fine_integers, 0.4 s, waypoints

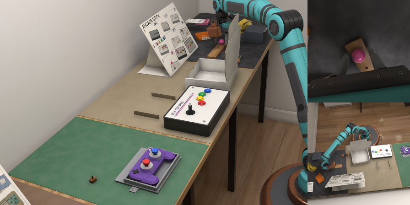R 843 -398 885, 0 0 -100, -100 -6 0, 55. Base. Camera -313 1335 1680, 62 -61 -49, -73 -68 -8
84343,-39779,88484,22820,-21592,12,5469,0,0,0

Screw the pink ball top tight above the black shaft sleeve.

84273,-39800,88326,22824,-21592,7,4969,-4,10,0
